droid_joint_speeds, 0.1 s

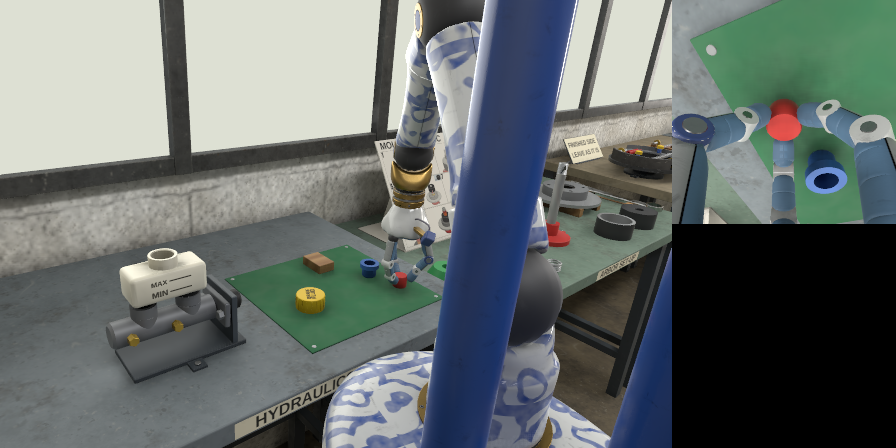R joints 2 28 -18 114 12 40 -82, 462 -123 853, 0 -1 -100, 57 82 0, 24, tips 0 -20 146, 18 10 146, -17 9 147. Torso joints 485. Camera -314 388 1315, 84 -39 -37, -40 -91 5

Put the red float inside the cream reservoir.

[-0.29, -0.57, 0.04, 0.46, -0.14, -0.28, 0.13, 0.94, 0.000, 0.000, 0.000, 0.000, 0.000, 0.000, 0.000, 0.000, 0.000, 0.000]
